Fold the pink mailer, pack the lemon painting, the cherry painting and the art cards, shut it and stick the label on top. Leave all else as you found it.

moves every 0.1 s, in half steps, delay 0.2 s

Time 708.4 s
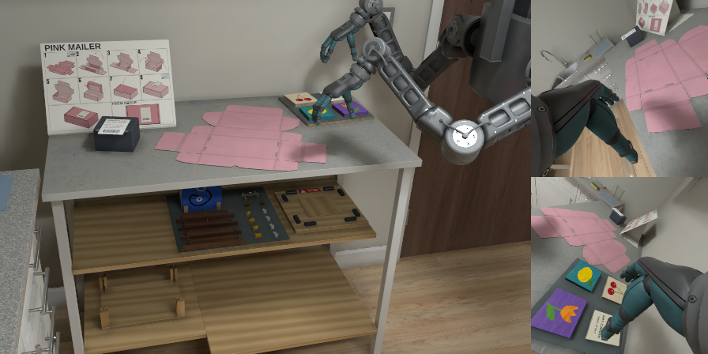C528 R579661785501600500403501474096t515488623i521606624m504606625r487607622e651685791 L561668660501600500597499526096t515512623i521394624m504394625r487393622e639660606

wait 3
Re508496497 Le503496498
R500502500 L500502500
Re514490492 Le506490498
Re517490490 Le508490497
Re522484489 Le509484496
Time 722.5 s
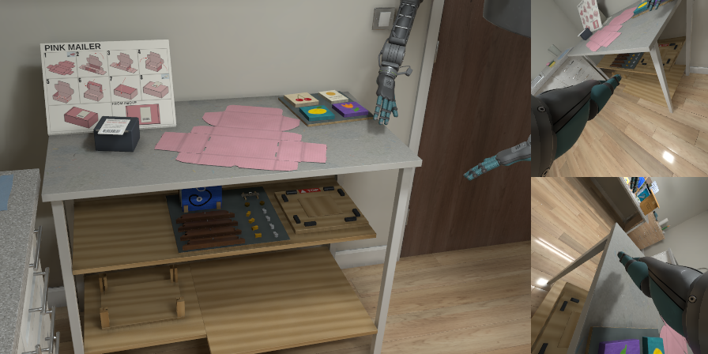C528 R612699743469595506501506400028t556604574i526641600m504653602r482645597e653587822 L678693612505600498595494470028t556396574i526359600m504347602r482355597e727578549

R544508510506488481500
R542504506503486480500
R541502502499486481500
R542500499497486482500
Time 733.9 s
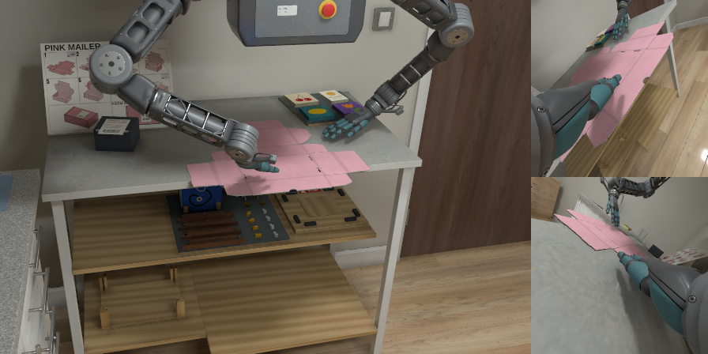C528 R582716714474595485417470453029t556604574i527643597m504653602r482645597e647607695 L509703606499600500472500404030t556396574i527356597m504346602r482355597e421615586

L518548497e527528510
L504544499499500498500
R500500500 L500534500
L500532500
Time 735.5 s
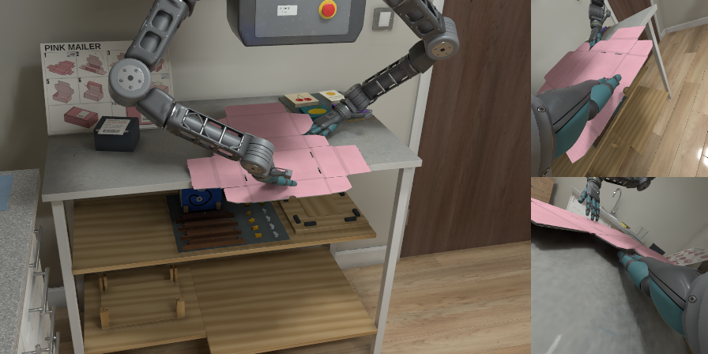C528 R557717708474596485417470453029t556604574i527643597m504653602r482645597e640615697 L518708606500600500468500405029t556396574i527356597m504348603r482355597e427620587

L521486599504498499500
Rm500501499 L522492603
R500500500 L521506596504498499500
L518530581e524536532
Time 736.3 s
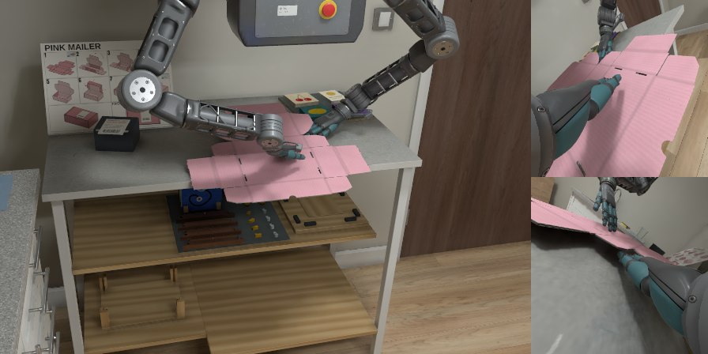C528 R557717709474596485417471453029t556604574i527643597m504654602r482645597e640615697 L525709638502600505470505405030t556396574i527356597m504346601r482355597e433629595

Li500501501m501504505r500501502
Rm500499500 Lm501503504r501502503
Ri500501499 Li500502503r501501501
R496496498 Li500503503m502505506
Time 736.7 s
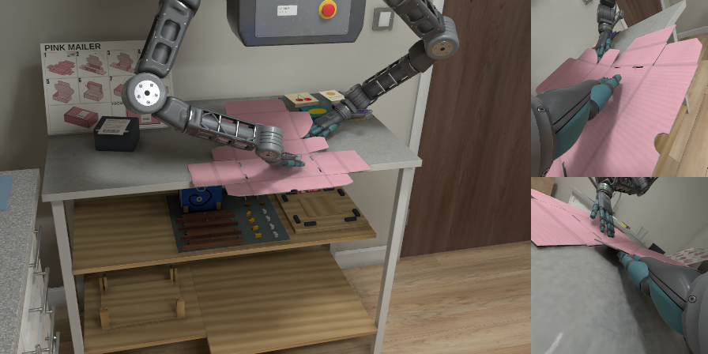C528 R557717709475596485417471453029t555604574i526643598m504654602r482645597e640615697 L525713638503600508470509405032t556396574i526355595m503343596r482353595e434630595

R474496495502498499500m501500500 Lr501501502
R449494488503496498500 Li501502503m502506507r501503503
R428492483503494498500 Li501503504m502506507
R427492482500494497500m500501500 Lm503506508r501504504
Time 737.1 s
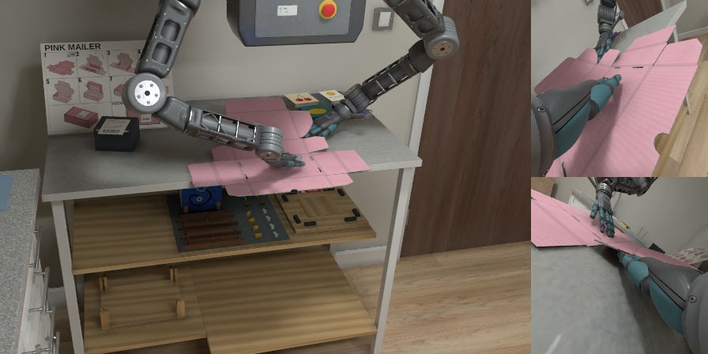C528 R554717708475596486417471452028t555604574i527643598m504652603r482645597e639616698 L525713638503600509471509405032t556396574i526355595m503343597r482353595e434630595

R428492483500494497500i500502498 Li502502502m504506508
R433488480500494497500m500502498 Li502502502m505507509r501503504
R455470473502496499500i500502497m500502498 Li502503503m505510511
R484454465m500501499e519478509 Lm506510512
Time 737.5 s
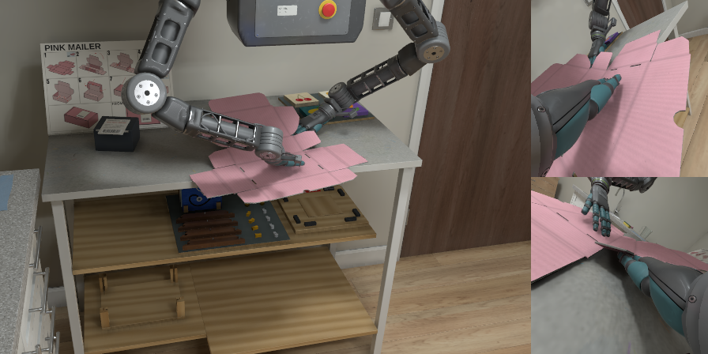C528 R541716706477596486419473448029t556603576i527643598m505653603r482645597e633621701 L525713638503599510472510405032t556396574i526356596m502343597r482354596e434630595

R509452451t501501497i500501498 Lm506511513r501504505
R515458439i501500500m500499501 Li500503503m506512513r501504505
R517472428i500499501 Lm505510512r500504505
R518486427t505501496 Li498501502m502509510r499503503
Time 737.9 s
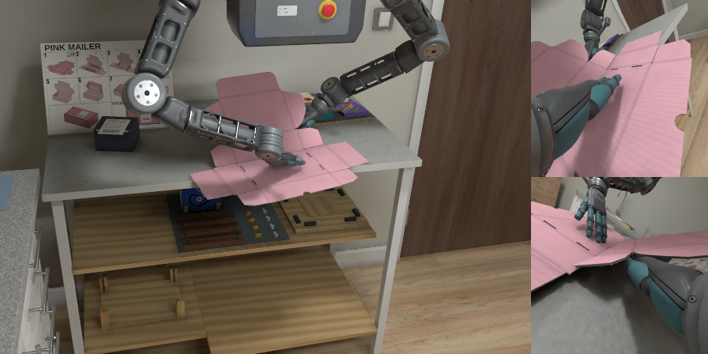C528 R538709699478597487419474447030t551604577i527644595m505654601r482645597e637616701 L526712638503599511471511405030t556396574i529357597m505344599r484355597e434630595

R518504430t505500496 Li498501501m500509510r498504503
R518518434t506499497 Li498501501m500510511
R517528445t509498498 Li498501500m499510511r498502502
R513532453t510497500 Li498500500m499510510r498502502
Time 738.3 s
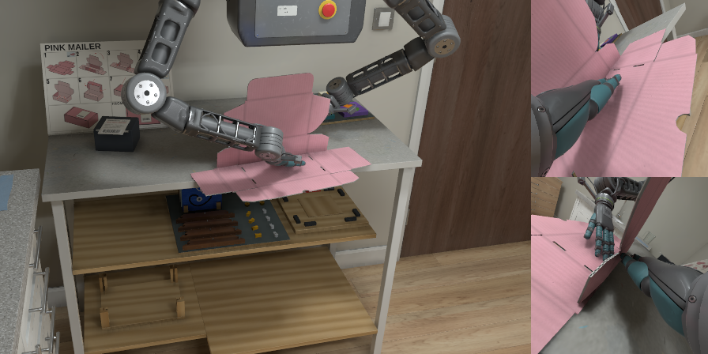C528 R541707686478597486419474448026t549607573i527643597m505654602r482645597e641614697 L526712638503599510470510405029t556396574i528358598m507346601r484357599e434630595

R507524472502498499500t510497500 Lm498510510r498500500
R506512491t510496501 Li499499500m498512511
R510506530t513494503 Li500499499m498510510
R518502571t514493504 Lm497511510
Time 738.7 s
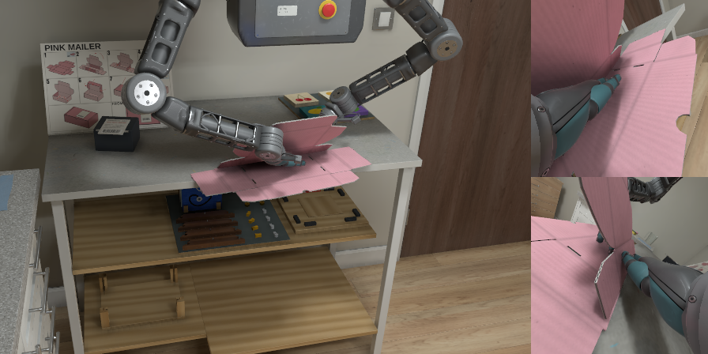C528 R543711680478596484419473448025t549608570i527643597m505654602r482645597e641616695 L526712638504599510470511405029t556396574i526358598m507346602r482357600e434630595

R533498602502498496500t513493504 Lm497511510r499500500
R545492598497500492500t507495503 Lm496508507
R567488577493500488500t504497502e513466525 Lm496507506r500499499
R589486556489500486500 Li501500500m496506505r501498498
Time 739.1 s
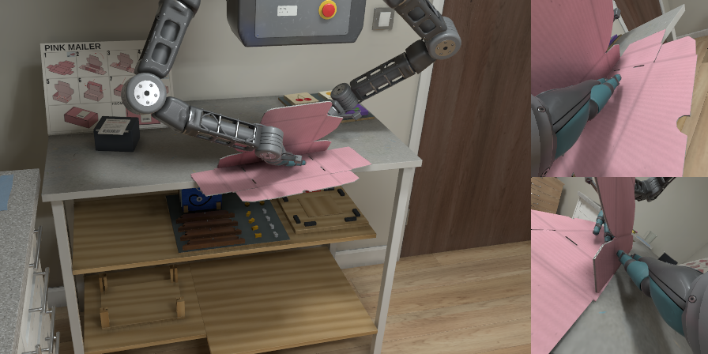C528 R547711694479597484419474447031t561602574i527643597m505654602r482645597e641614698 L526712638504599510470511405029t556396574i526357597m506347603r481357599e434630595

R602486541487498482500t499500501 Lm496505504
R605486532487500482500t499500500 Lm496505503
R604486530487500482500t495503500 Lm496504503
R598490525487500485500t494503499 Lm496504503
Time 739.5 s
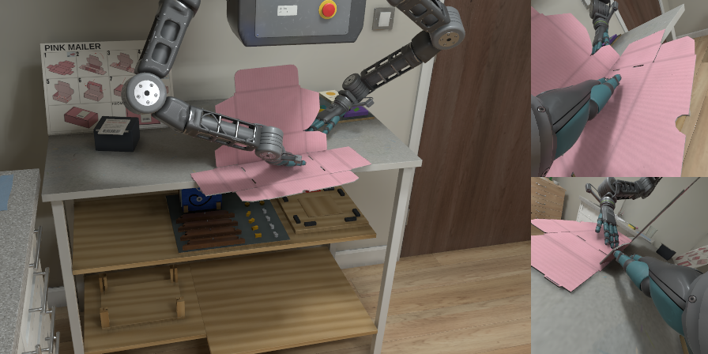C528 R565708704490597476417479449033t563600575i527643597m505654602r482645597e646605700 L526713638503599510470510405030t556396574i527357597m505345601r482355597e434630595

R559502496490500490500t495503499 Lm496505503r500501501
R519512461 Lm496508507
R499502441 Lm497510510r500502502
R499482441 Lm497507509r500502503
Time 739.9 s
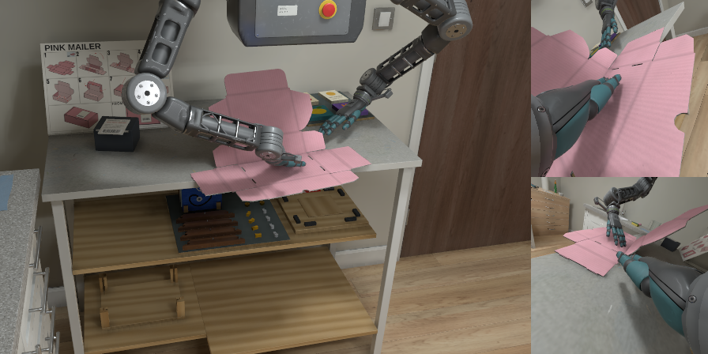C528 R581707706498595469415482451030t557603574i527643597m505654602r482645597e649601699 L526713638503600509469509405031t556396574i527356596m504344597r482354596e434630595

R500466443t499500500 Li499502502m497507509
R495466439m500501499 Lm497508509r500502503
R474470435 Li500502503m498508510
R451480430m502500499 Li500502503m498509510r501503503
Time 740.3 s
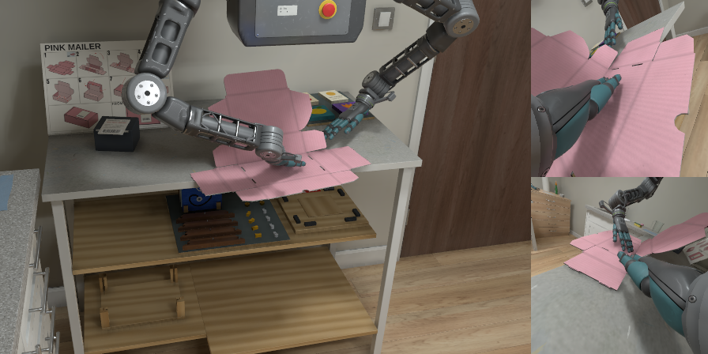C528 R581704694498595469415483451029t555604574i527643597m503653603r482645597e653595696 L526713638503600508469509405031t556396574i527356596m504344598r482354596e434630595

R433494440m502499501e490522503 Lm498509510
R431508454500498500500m501500499 Lm498510511
R429522475
R432528488
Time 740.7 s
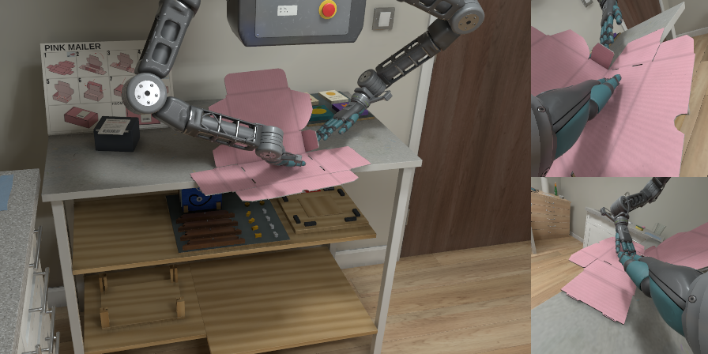C528 R572701682498595469415482451029t555604574i527643597m505653603r482645597e652598696 L526713638503600509470509405030t556396574i527356597m504345599r482355597e434630595

R454522499 Lm499509510
R482506496m500500501r500500501
R501482472 L495512496
R501460444r499500501 Li500501501m499510511
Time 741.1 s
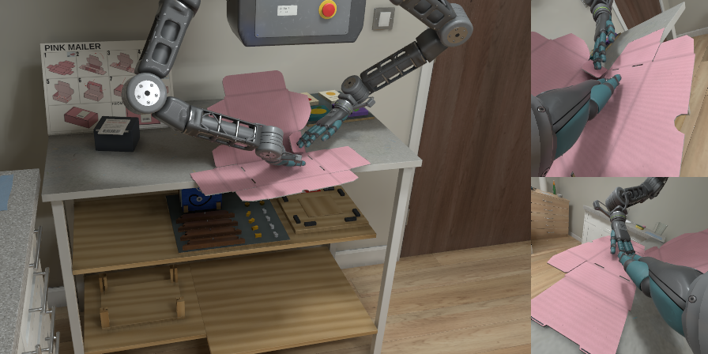C528 R561705679499595469415482450029t555604574i527643597m505654601r483645597e647606697 L526713638503600509470509405030t556396574i527356597m504345599r482355597e434630595

R493442433r499500500
R483438440 Lm499510512
R484456465r500501499 Li500502502m499511513
R494480485r500503497 Lm499512513
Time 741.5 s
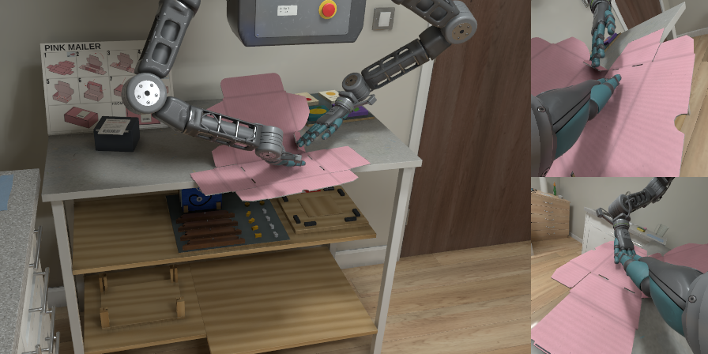C528 R560696669499595469415483450029t555604574i527643597m505654602r482645598e651601695 L526713639503600509470510405030t556396574i527356597m504345599r482355597e434630595

Lm499511512
R500500500 Lm499512513
Lm500511512
Lm500512512
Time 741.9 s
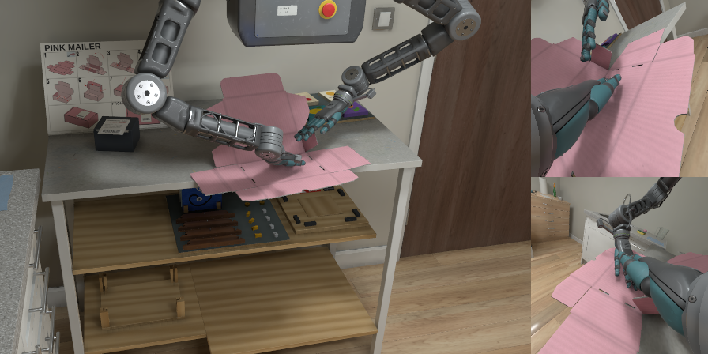C528 R559692666499595469415483450029t555604574i527643597m505654602r482646597e651600695 L526713639503600509470510405030t556396574i527357597m504345600r482355598e434630595

Li500501501
L487484490m500513512
L479446481m500512511
L454436462488502504500i500499500m499511510r500499500
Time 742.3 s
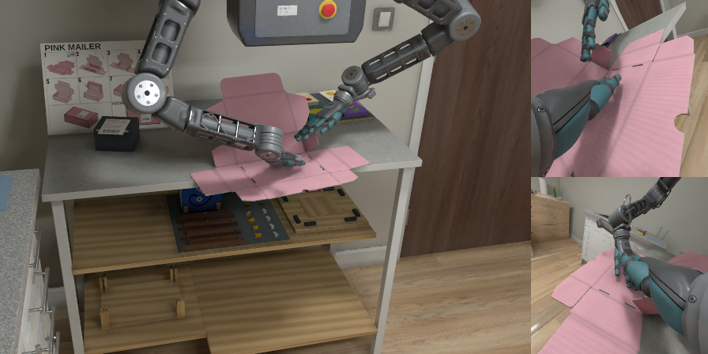C528 R559692666499595469415483450029t555604574i527643597m505654602r482646597e651600695 L525713639503600509470510405030t556396574i527357597m504345600r483356598e433629595

L431452444490506503500i500499499m500500499r500499499
R484504502510494500500 L413472433491508504500m500494494r499499499
R464508502522484499500 L408478429492508503500i500499498m500492493e415434506
R448508504530476497500 L404482434492508503500i500498497
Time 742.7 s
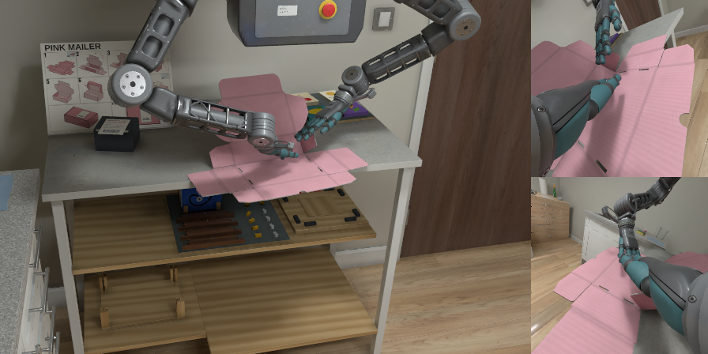C528 R559692666499595469415483450029t555604574i527643597m505654602r482646597e651600695 L515702630501600503467504406024t556396574i527357598m504356610r483356599e420619592

R445508506533474498500 L397484442495508504500m500496497
R444506504533476498500 L396488453492508503500m500497497
R444506502533476498500 L391490466492510503500
R447510502533476498500 L386492480494510502500
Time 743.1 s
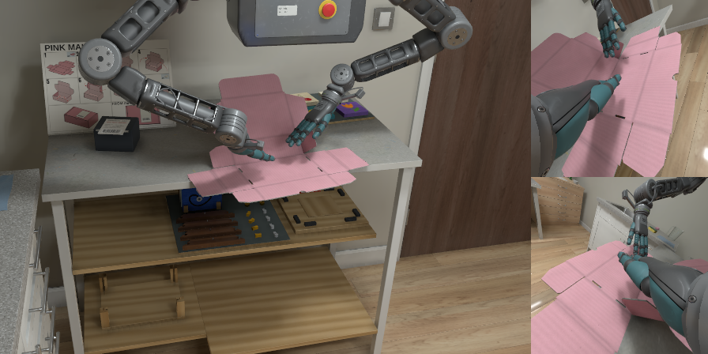C528 R549694668503599490424495435029t555604574i527643597m505653602r482646597e644611696 L495698617499600499462499407028t556396574i526359600m504348603r482355598e404604595

R450516502533474498500 L383494487495508504500
R460522502533474498500 L387498502495508504500
R469526505533476498500 L390502519494508505500
R482538506524482499500 L404508548494508502500
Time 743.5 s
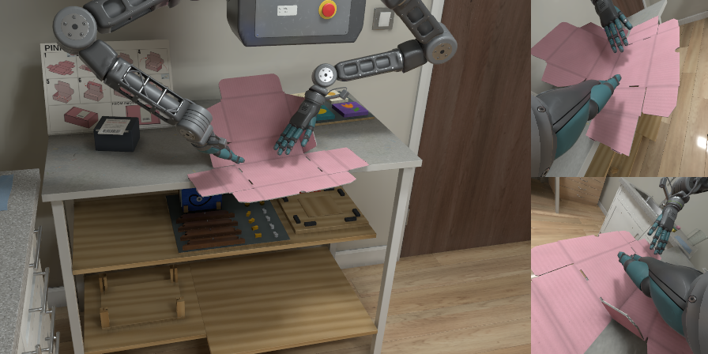C528 R538696669504599513436513424029t555604574i527643597m505653602r482646597e634623695 L473697613497600495457494410028t556396574i526359600m504346602r482355598e391588604

R492554503513490500500 L424514576494506502500
R501548502 L455530588
Rm500501499 L483544582
Ri500500501 L520538560
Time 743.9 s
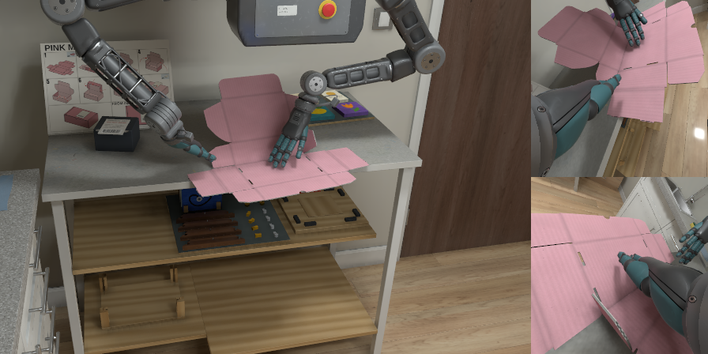C528 R534704670501596527444523420031t555604574i527643596m504657598r482646597e629627694 L455699624495599491452490413028t556396574i526359600m504346602r482355598e386579611

Ri501499502m501496505 L546514538i501498497
Rm501495506 L560480498
Rm500494507 L556452454500502500500i502497496
Ri499496504 L552444439m508497497
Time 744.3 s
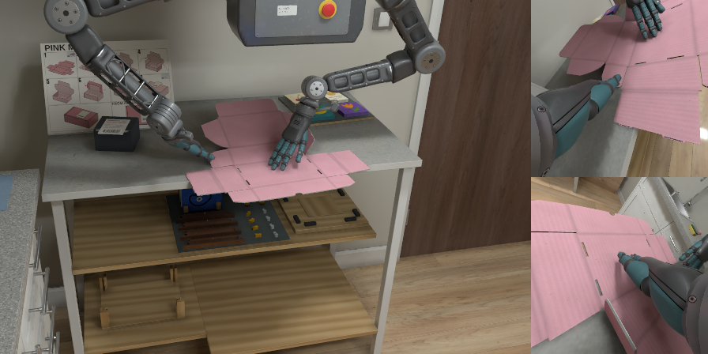C528 R535705670500597525444520419033t555604574i528646594m506659595r482646597e630626694 L458705635495599491453490412027t556396574i526359601m498349604r482355598e388587609

Ri498497504m498491510 L558458457m509497497
Ri498496504m497490511 L562472476
Ri498496505m497490512 L564478482m507498498
Rm497489512 L576490499m506499498
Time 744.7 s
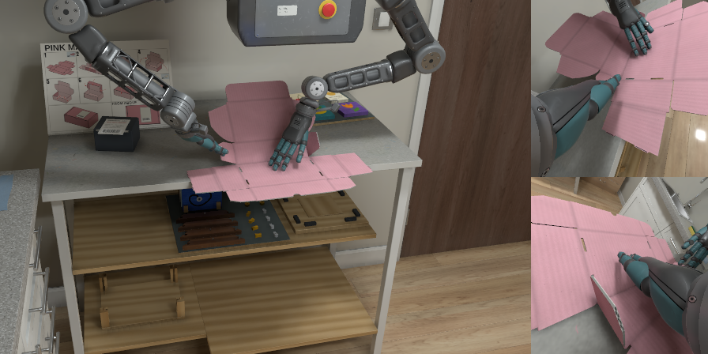C528 R535705669499597524445520419032t555604574i528645595m506657596r482646597e630626695 L469696626495600491453490412028t556396574i527359600m502347602r482355598e389587606

Rm497489512 L593506521i498497496e543582478
Rm497491510 L591528542m508497497
Ri498497503m497489512 L568544552i496498497m509498498
L535536541m504499498
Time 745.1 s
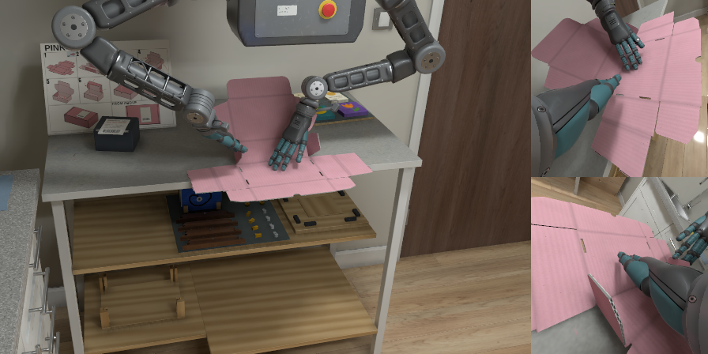C528 R534705669499597524445519419031t555604574i527643597m505656599r482646597e630626695 L485695627495600491453490412028t556396574i528358598m504348602r482355598e397601602

Rm497491511 L514518519m502499498
Rm497490511 L510486483500500500500i501497497m501499499
Rm497488513 L522458446502496499500
L541454418504488499500
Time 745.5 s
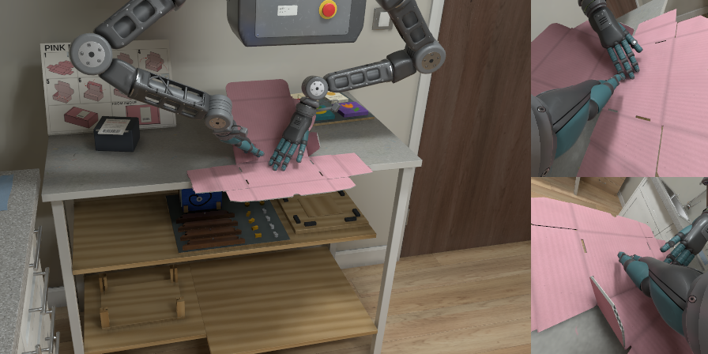C528 R535705669499597524445520419031t555604574i526643597m505656599r482646597e630626695 L492701634495599491452490413030t556396574i526357598m510345600r482355598e402608602

Rm497487514 L557470408506480498500m495501502
Ri500498502m497487514 L569494409509474498500i500501501
R502512509i500499502 L571512411509474498500e578536445
Rm497486514 L575522413509474498500m498501500e588540450
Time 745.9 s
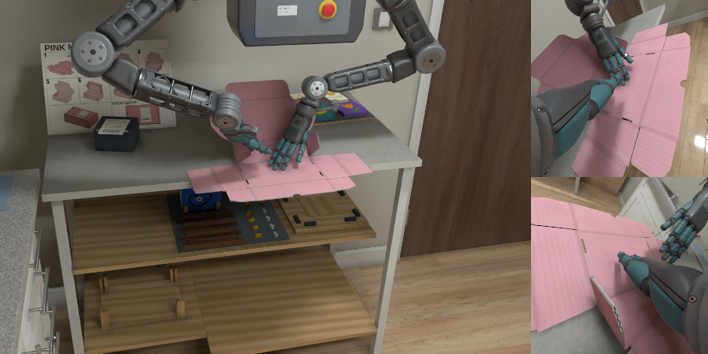C528 R535705669499597524445519419030t555604574i526642598m504656599r482646597e630626695 L501693618497600494460493408031t556396574i527355595m507345601r482355598e410609591

Ri500499501m497485514 L574524415509472498500m499500499
Ri501500499 L576522414509472498500m499500500
Ri501501498m497486513 L576524414509472498500
Ri501500500m497486514 L577526416509472498500
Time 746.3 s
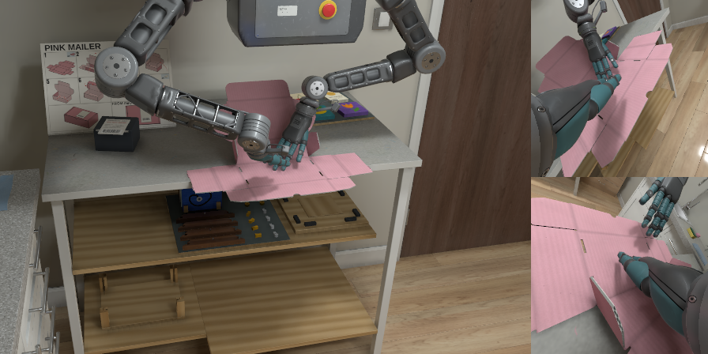C528 R534705669498597523445519419029t555604574i526642599m505655600r482646597e630626695 L516697601498600500479500402030t556396574i527356597m504346601r482355598e428616581

Rm497485514 L577526416508472497500
Rm497485515 L573536424508476497500
Rm497484515 L564554435506482498500
L543576468503490500500
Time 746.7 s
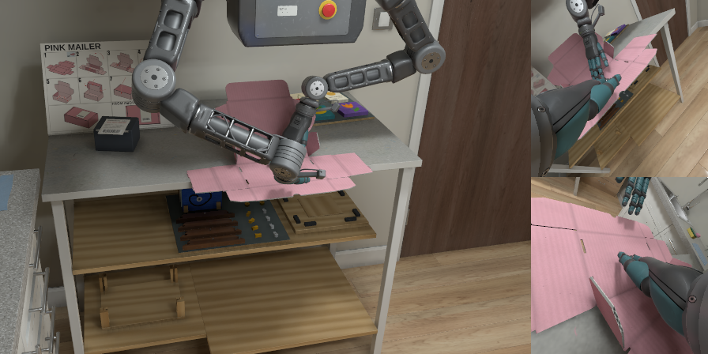C528 R534705669499597524445519419030t555604574i527643598m505655600r482646597e630626695 L532702585500600507499507400030t556396574i527356597m504346602r482355598e453619575

Ri500500499m497484515 L521588505
Rm497484515 L495574551
Ri500501499m496484516 L482540583
Rm497483516 L477512574
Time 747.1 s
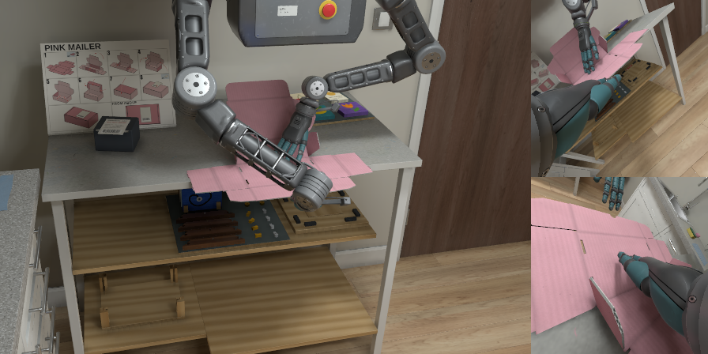C528 R534705669498597523445519419029t555604574i527642598m505654601r482646597e630627695 L540716580499600510505510401030t556396574i527356597m504346602r482355598e468624580

L489502538500500500500
Lr500499498
L500500503r501499498
Rm501484514
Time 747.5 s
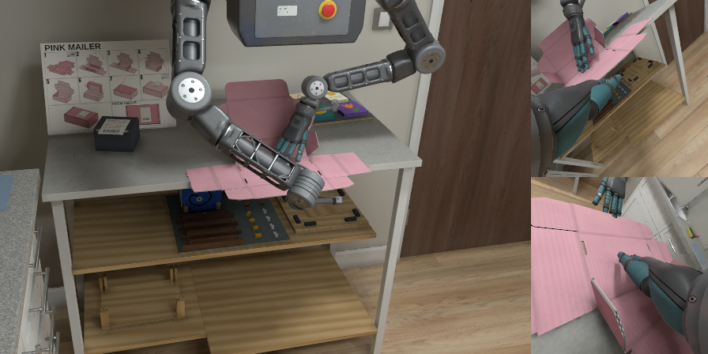C528 R534705669498597524445519419029t555604574i527643597m501653602r482646597e630626695 L537719591499600509505509401030t556396574i527356597m504346602r482356599e463626581

Rm502484514
Rm502485514 L498496504
Rm503485514 L496486511r500497497
L491470519
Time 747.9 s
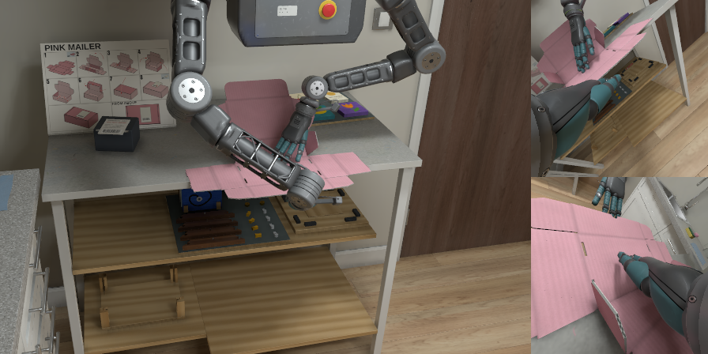C528 R534704669498597524444518419029t555604574i527643597m501652603r482646597e630626695 L537719592499600509505509401030t556396574i527356597m504346602r483357599e463626581

Rm504486514 L491452519
Rm505486513 L493440515r499497497
L494436519r498497496
Rm506487512 L487440527
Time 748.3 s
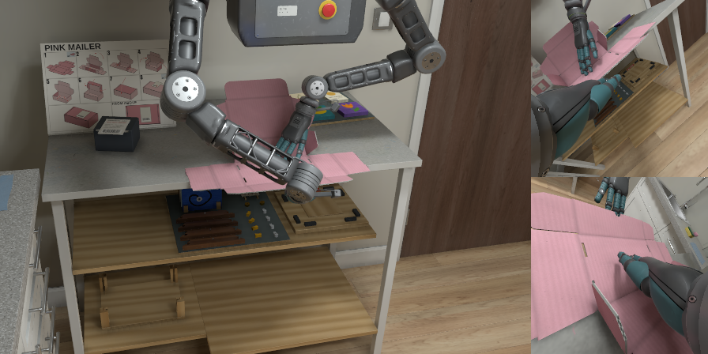C528 R534704669498597524444518419029t555604574i527643597m500652603r482646597e630626695 L536713594499600509505509401030t556396574i527356597m504346602r483357599e457624579

Rm507487512 L481452541r499497496
L475464551m500499498r498496494e460498507
Rm508488511 L474480559
L476492558m499495495r498494491
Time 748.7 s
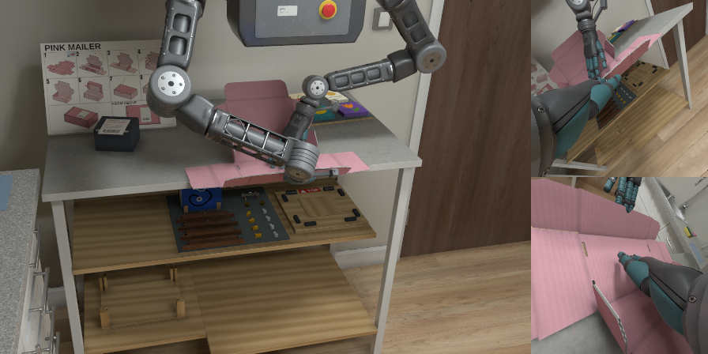C528 R533704670497597524443518420029t555604574i527643597m499652603r482646597e630626695 L533703600500600507505507400027t556396574i527356597m505352608r484359602e449621578

Rm509489510 L478506551m498492492r497493490
Rm512490510 L481512541m496491491r498494491
Rm513490509 L486512528m495490488r500497496
Rm512490509 L491506504500502500500m495491490r501499498
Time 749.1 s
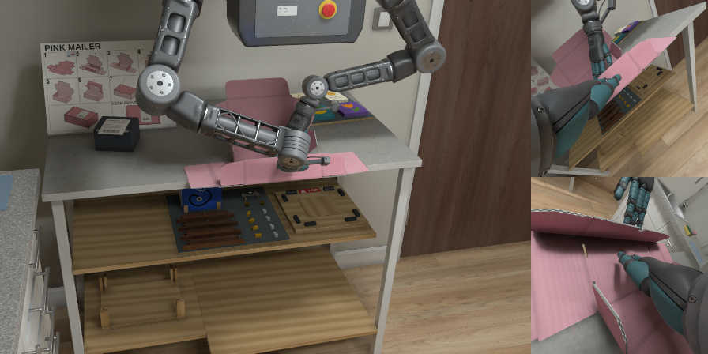C528 R533704670498597524442518420028t555604574i527643597m498651604r482646597e630626694 L529702609500600508504508400026t556396574i527356597m508354610r481356598e444622580

Rm512491509 L487500462496512501500m496492489r501499498
Rm513490509 L480498425492524503500r500499498
L472496404490532503500
Rm514490509 L466496406490534503500m498498497r500498497
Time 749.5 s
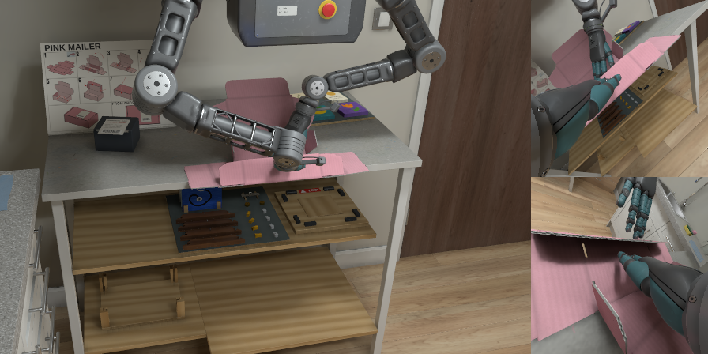C528 R533704670498597525442519421029t555604574i527643597m500652603r482646597e630626694 L526702607499600508499508400032t556396574i527356597m504342596r482356599e440620580

Rm515490509 L449496418491532502500m499499500
Rm515490510 L433498430491532502500m502504507
Rm516490509 L417502445491530502500
Rm514490509 L409504458491530502500m502506507r500497497
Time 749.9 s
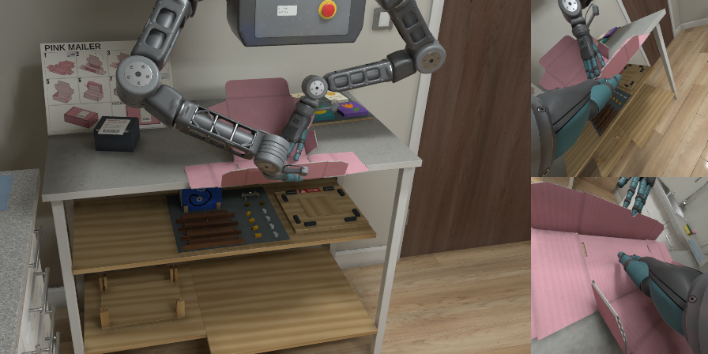C528 R533704670498597524442519421029t555604574i527643597m502652603r482646597e630626694 L518701590499600502476502403033t556396574i527356597m502340593r483357601e428615581

L405504466492530503500m501503503
L405504466492530503500r500497497
Rm512490509 L406504467491530502500r500498497
L414502471491528502500
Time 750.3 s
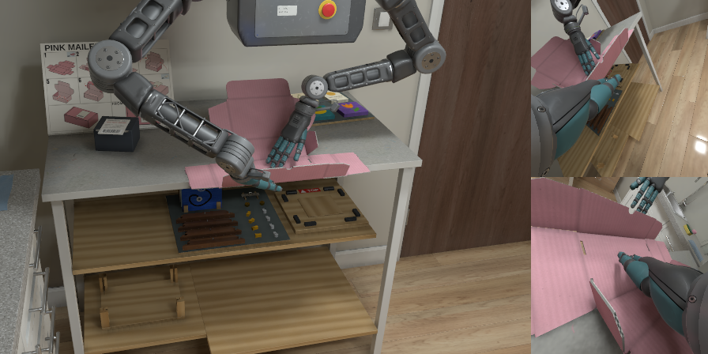C528 R533704670498597524442519421029t555604574i527643597m505653602r482646597e630626694 L500702581497600497456496410029t556396574i527356597m504347602r483355598e412607587

L445502483
Rm511490509 L481500491498506501500r500499498
Lr500499498
Lr499498497
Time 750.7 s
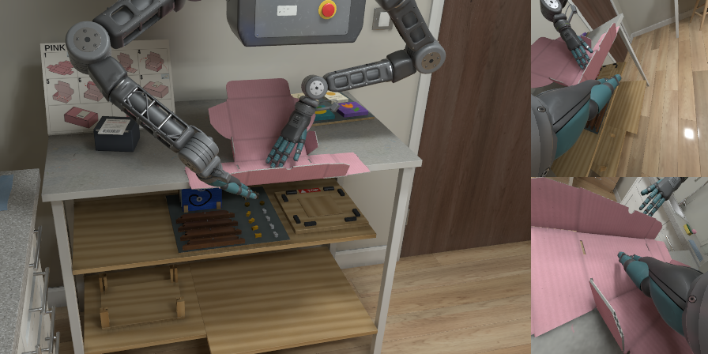C528 R533704670498597524442519421029t555604574i527643597m506653602r482646597e630626694 L485702576495600493443492418029t556396574i527356597m504347602r483356599e404601591

Rm510490510 Lr499498497
Rm509490510
hold
Rm508490510 L503500498
hold
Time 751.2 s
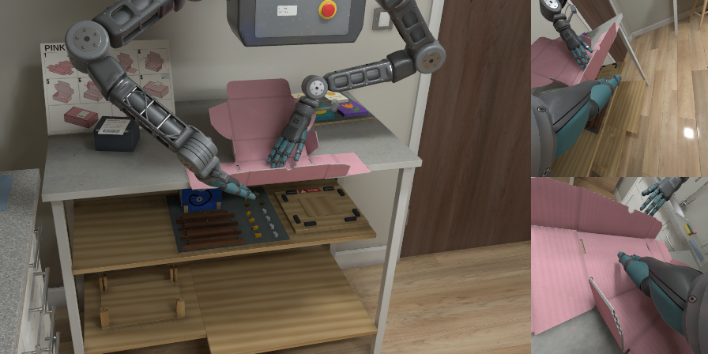C528 R533704670498597524442519421030t555604574i527643597m506654601r482646597e630626694 L485702576495600493443491418029t556396574i527356597m504347602r482358601e404601591

hold
Rm508489510
Rm507489510
Rm507490510
Rm507490510 L482498513500506500500
L454496539500514500500
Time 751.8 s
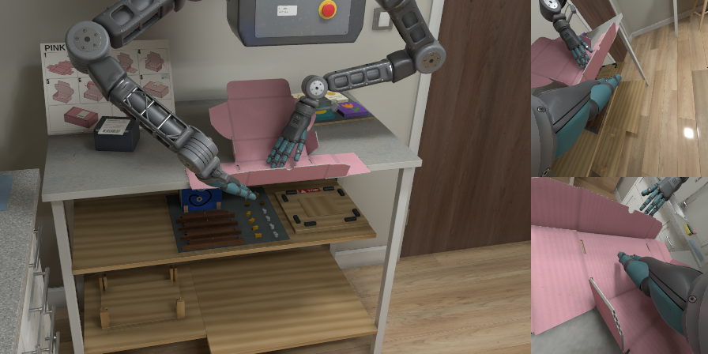C528 R533704670498597524442519421030t555604574i527643597m506654601r482646597e630626694 L486702576495600493443491418029t556396574i527356597m504347602r482358601e405601591

Rm507489511 L428494561500522500500
L424492566500524500500
L444486562500520500500
L471480559
